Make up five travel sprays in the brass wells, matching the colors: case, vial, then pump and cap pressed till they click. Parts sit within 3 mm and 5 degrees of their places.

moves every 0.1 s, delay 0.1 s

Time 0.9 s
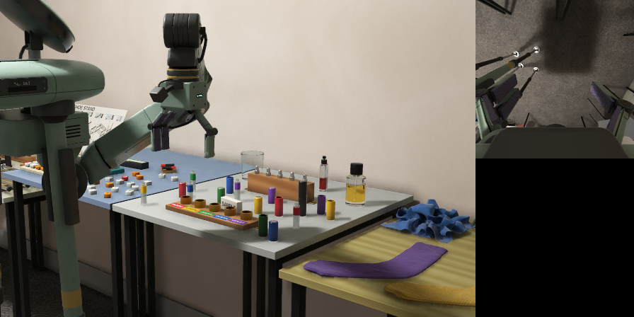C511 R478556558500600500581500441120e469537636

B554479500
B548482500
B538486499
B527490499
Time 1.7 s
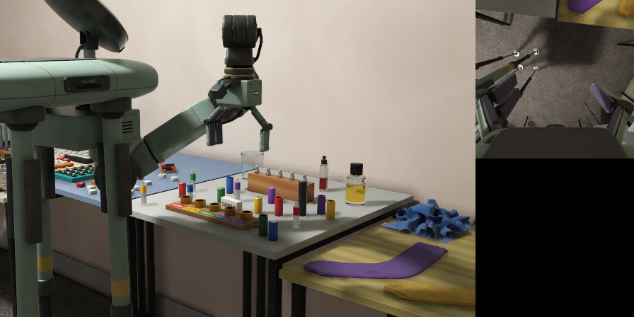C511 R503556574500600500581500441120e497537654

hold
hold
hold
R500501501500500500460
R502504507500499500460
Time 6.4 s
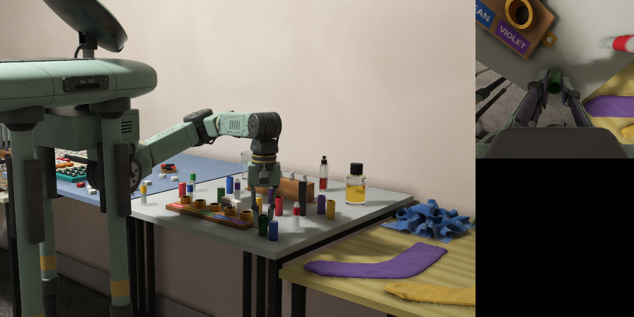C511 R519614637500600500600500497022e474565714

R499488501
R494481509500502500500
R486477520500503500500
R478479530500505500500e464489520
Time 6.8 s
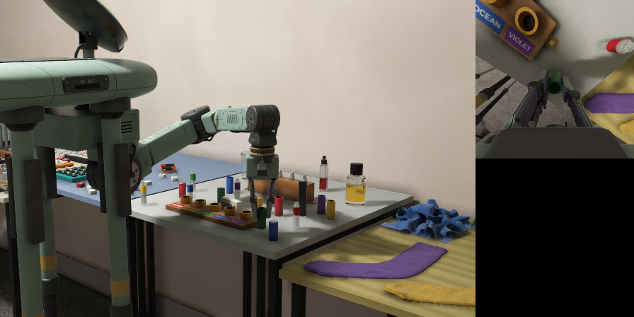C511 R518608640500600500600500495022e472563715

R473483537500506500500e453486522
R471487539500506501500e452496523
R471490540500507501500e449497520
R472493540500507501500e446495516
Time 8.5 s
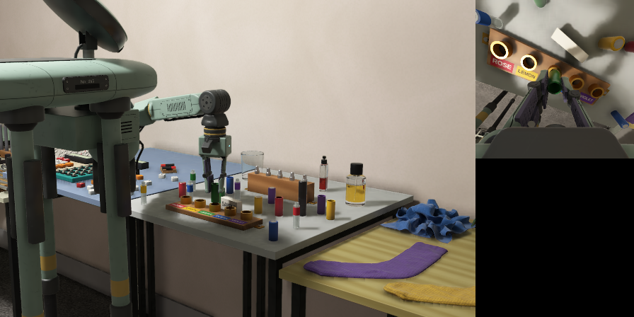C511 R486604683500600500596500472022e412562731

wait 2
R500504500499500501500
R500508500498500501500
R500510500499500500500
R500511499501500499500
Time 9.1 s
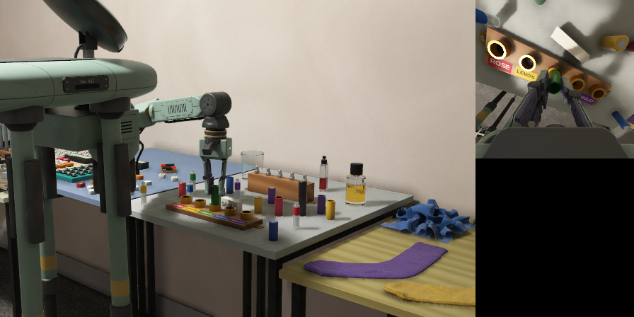C511 R486606683499600499596500472022e412563731

R500511499
R500510500
R500506500
hold
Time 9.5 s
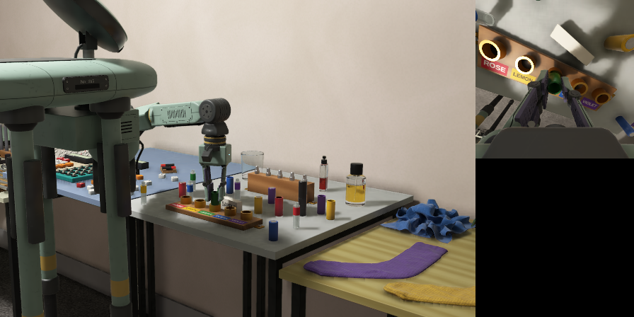C511 R486610683500600500596500472022e412565732

hold
R500500500500500500519
hold
hold
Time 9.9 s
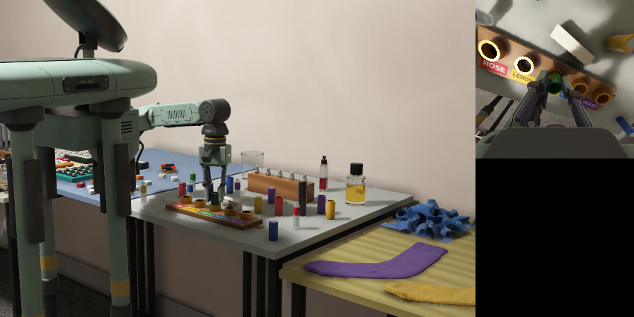C511 R486610683500600500596500472026e412565732

hold
hold
hold
R500495500
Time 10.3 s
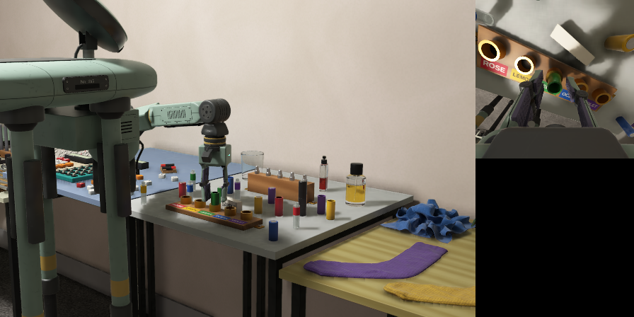C511 R486610683500600500596500472042e412565732

R500486500
R505476500500501500500
R512468501500503500500
R524466502500504500500
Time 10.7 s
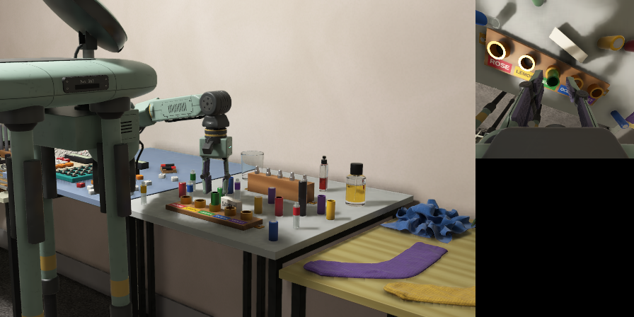C511 R487603683500600500596500471042e413562731

R537470503500505500500
R547476503500507500500
R552480504501508500500
R552484504501507500500
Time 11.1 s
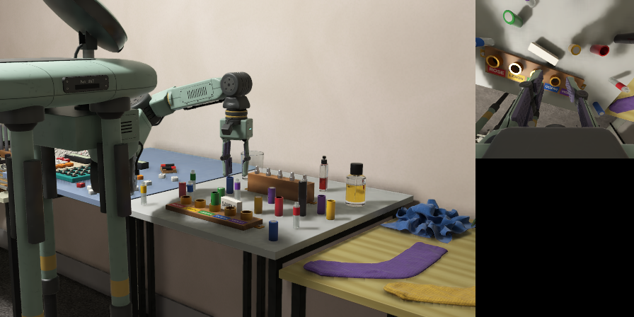C511 R504590684500600499593500462041e427555729

R552486505500507500500
R554487505500508499500
R554489505501509499500
R554492504501508499500
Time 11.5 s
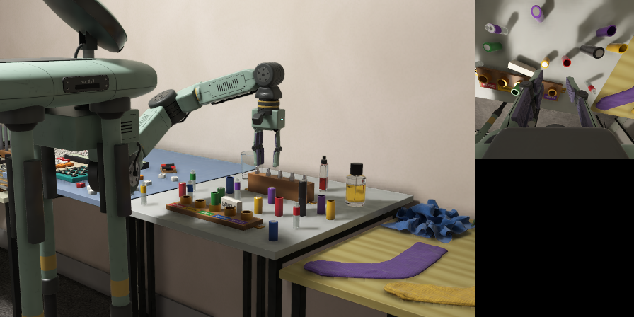C511 R527584686499600499588500452041e447552724

R555494504501508499500
R553500505501508499500
R553507505501508499500
R548518504501507499500
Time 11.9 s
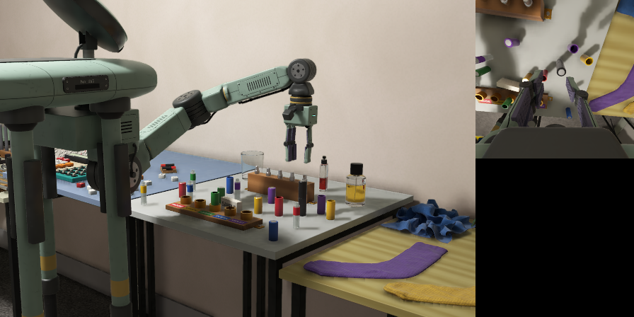C511 R550582688499600499581501442041e467551714

R538529503501506498500
R526538503501505498500
R514543503500504499500
R505538501
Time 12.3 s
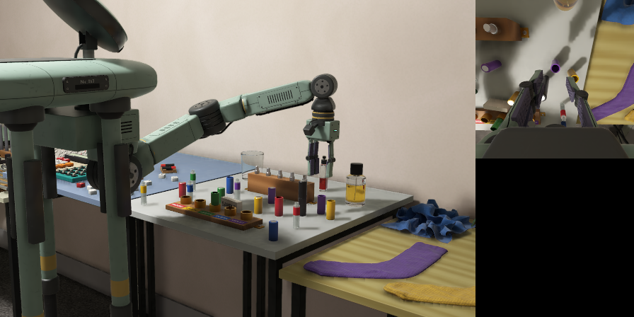C511 R564595689499600500576500435041e479557707

R501527500
R500515500
hold
hold
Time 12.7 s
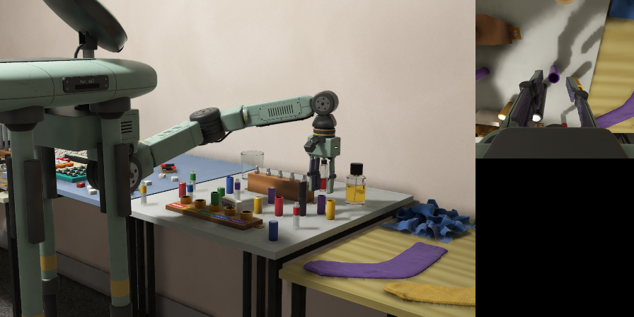C511 R565605689500600500575500434042e479563710

R500500500
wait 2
R500509501
R499518501
R499521501
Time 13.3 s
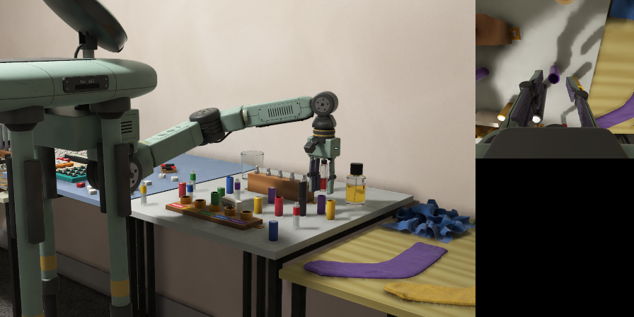C511 R565606689500600500575500434042e479564710

R499518500
R500511500
hold
hold
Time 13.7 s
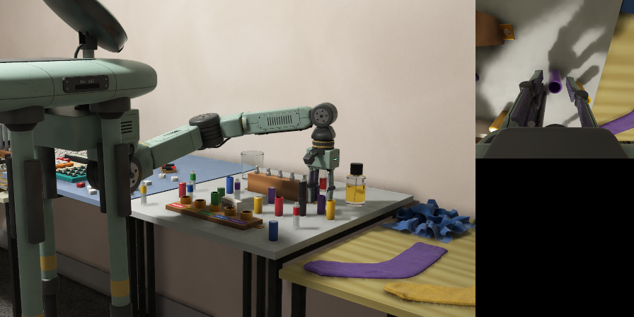C511 R564614690500600500575500434042e478568712

hold
hold
R500500500500500500460
hold
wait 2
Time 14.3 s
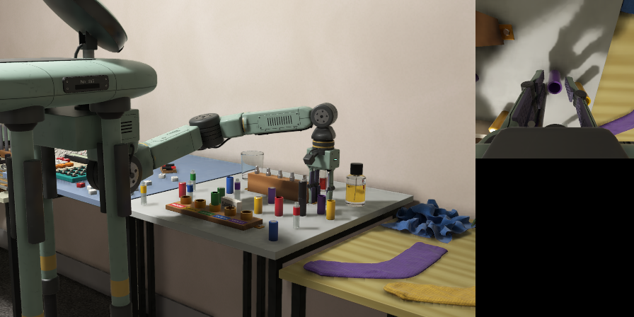C511 R564614690500600500575500434034e478568712

hold
hold
hold
hold
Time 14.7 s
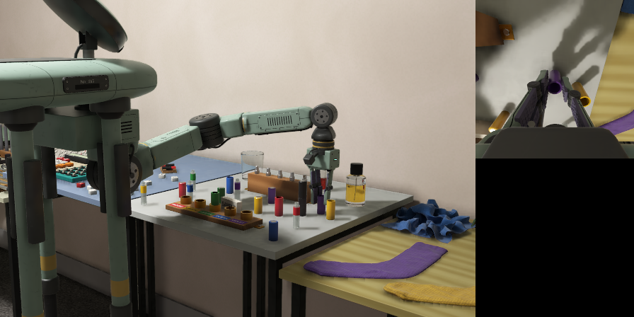C511 R564614690500600500575500434023e478568712

R500495500
R500486500
R500473500
R500460500
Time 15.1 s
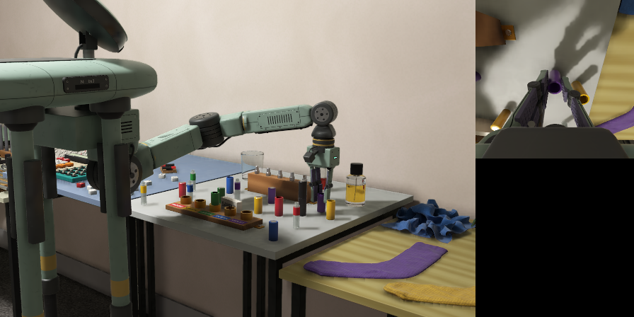C511 R564611690500600500575500434022e478566711

R498452499
R494450497
R485455492
R474466487
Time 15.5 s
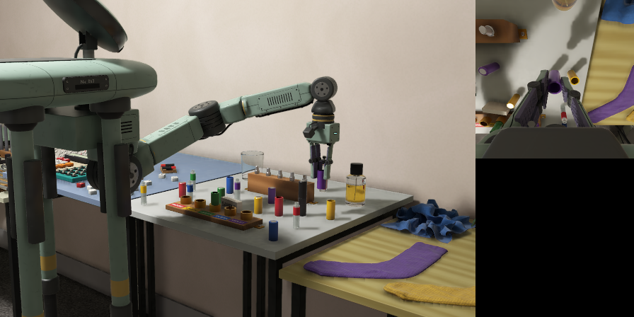C511 R563592689500600500575500434022e479557708

R464480483
R456494480
R452505478500500501500
R452512477
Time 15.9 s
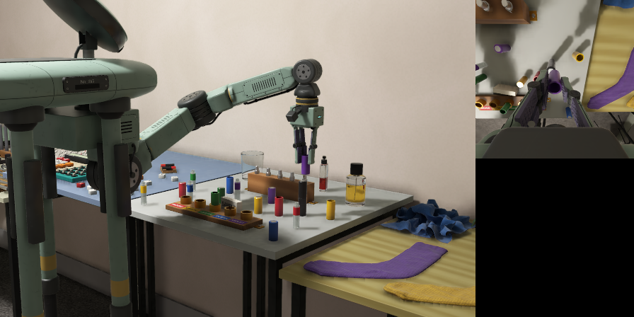C511 R549582682501600500575500434022e469551713

R453516477
R453519477
R454521478
R454523478
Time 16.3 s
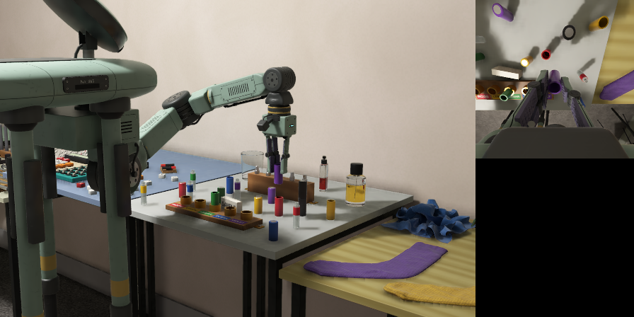C511 R529588672501600501575500434022e457553720

R458524480
R467525484
R478523489
R489518495
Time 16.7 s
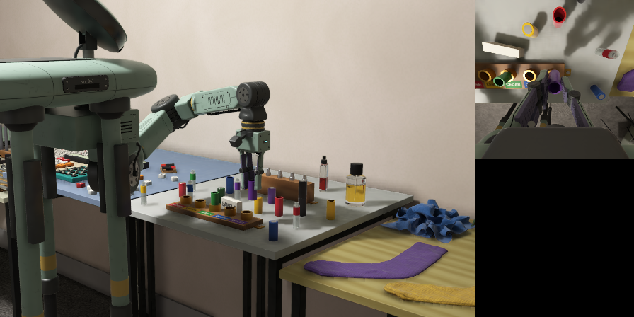C511 R511598664501600501575500434022e448556725

R497511498
R500505500
hold
R500500500
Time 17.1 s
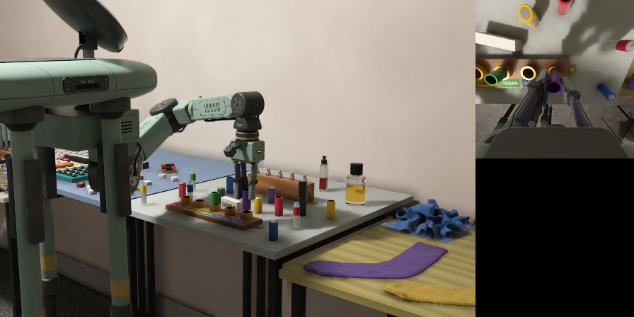C511 R509603662500600500575500434022e447559726

hold
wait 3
R500504500
R500508500499500499500
R500510500
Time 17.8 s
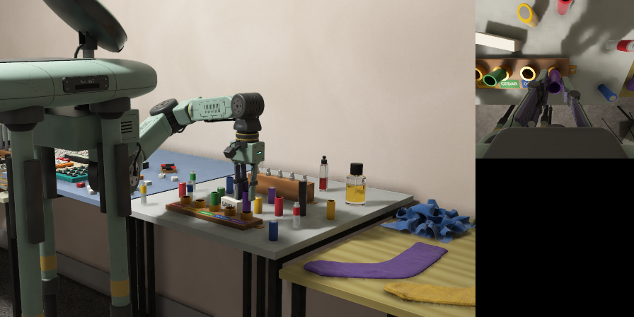C511 R509605662500600500575500434022e447559726

R500511500500500500500
R500511500
R500510500
R500506500
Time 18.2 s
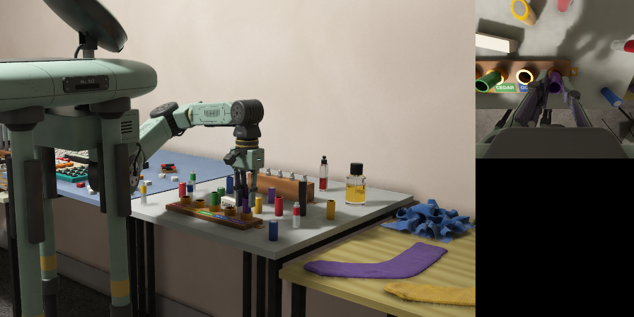C511 R509609662500600500575500434022e447562727

hold
hold
R500500500500500500518
hold
hold
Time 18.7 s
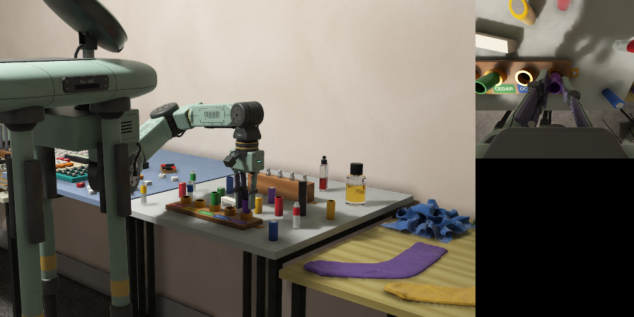C511 R509610662500600500575500434023e447562727

hold
hold
hold
R500496500
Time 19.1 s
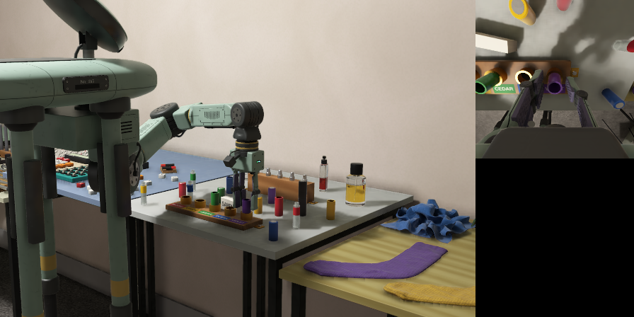C511 R509610662500600500575500434041e447562727

R500487500
R504478501
R510472502
R522473504
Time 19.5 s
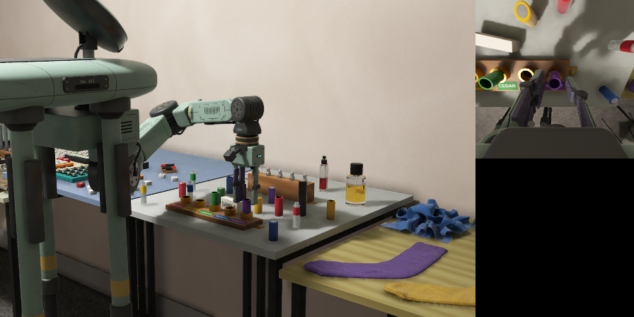C511 R509605663500600500575500434041e447560727

R536478507
R545484509
R549488511
R550490511
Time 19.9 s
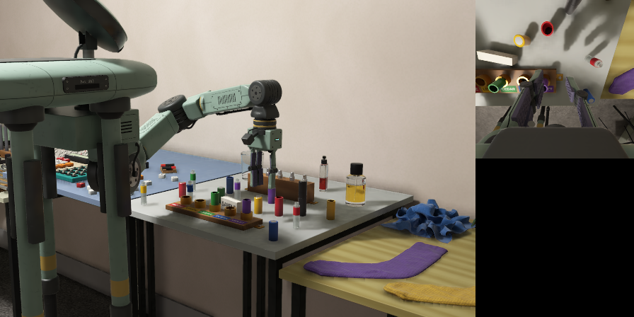C511 R523595665500600500575500434041e456556722

R551492511
R551495510
R552498511
R551504511
